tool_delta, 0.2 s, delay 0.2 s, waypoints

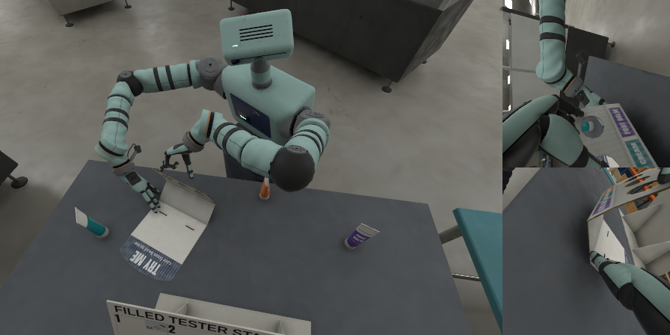R -369 739 386, -16 98 -10, 74 6 -67, 24, tips 47 87 63, 22 120 83, 4 128 86. L -221 604 398, -15 84 -52, 98 5 -19, 61, tips 12 10 103, 13 -89 104, 5 -36 62. Base. Camera 735, 2 82 57, 100 -3 0

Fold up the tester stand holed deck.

R501497502503501499496t501500500i500500499m503493508 L584518493500500500499t501500500i501500500m500500500 B500500500
